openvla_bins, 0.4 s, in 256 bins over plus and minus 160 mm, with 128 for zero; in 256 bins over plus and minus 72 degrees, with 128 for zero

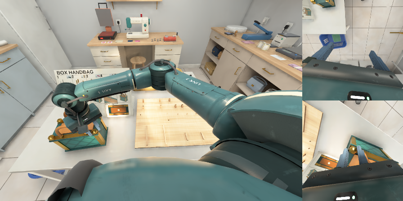R -251 130 476, 0 70 71, -70 51 -50, 27. L -606 80 142, 0 69 72, -17 71 -68, 110. Base. Head -29 46. Camera 583, 0 -70 -72

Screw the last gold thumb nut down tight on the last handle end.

128 128 128 128 103 102 4 128 128 128 128 128 128 255 128 128 128 128 128
